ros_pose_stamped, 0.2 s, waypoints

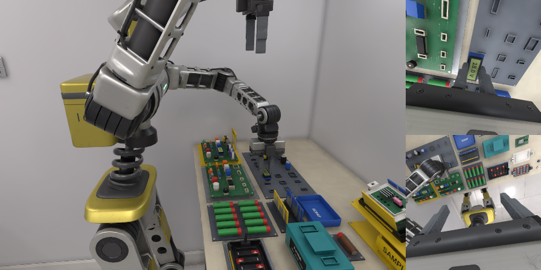R 339 -37 497, 0 0 -100, 0 -100 0, 110. L 432 129 68, 1 0 -100, 100 5 1, 23. Base. Camera 197 -693 523, 2 94 -35, 100 -3 -3
right_pose: {position: {x: 0.3392, y: -0.0367, z: 0.4967}, orientation: {x: -1.000, y: 0.001, z: 0.000, w: 0.001}}
right_gripper: {position: 0.1100}
left_pose: {position: {x: 0.4316, y: 0.1289, z: 0.0679}, orientation: {x: 0.689, y: 0.725, z: 0.002, w: 0.003}}
left_gripper: {position: 0.0226}
base: {forward: 0.0000, left: 0.0000, turn_left: 0.000}

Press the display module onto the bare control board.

right_pose: {position: {x: 0.3391, y: -0.0366, z: 0.4969}, orientation: {x: -1.000, y: 0.001, z: 0.000, w: 0.001}}
left_pose: {position: {x: 0.3721, y: 0.1324, z: 0.0646}, orientation: {x: 0.689, y: 0.725, z: -0.001, w: -0.001}}
left_gripper: {position: 0.0000}
base: {forward: 0.0001, left: -0.0001, turn_left: 0.000}
